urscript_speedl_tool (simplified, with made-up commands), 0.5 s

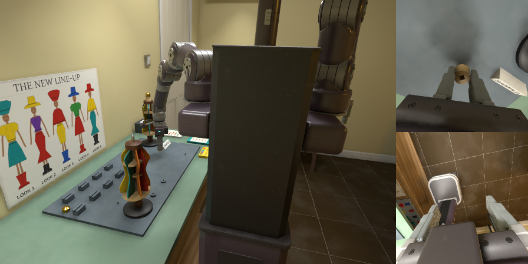R 533 272 909, 0 100 0, 96 0 -26, 94. L -200 551 1227, 0 100 1, -13 -1 99, 30. Base. Camera 621, 1 35 94, 100 -2 0

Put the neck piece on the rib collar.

right: speedl(in_tool([-0.001, 0.000, 0.000, 0.00, 0.00, 0.00]), a=5)
right: rq_move(0)
left: speedl(in_tool([0.053, -0.219, -0.141, 0.01, 0.01, -1.11]), a=5)
left: rq_move(255)
set_base([0.000, 0.000, 0.000])
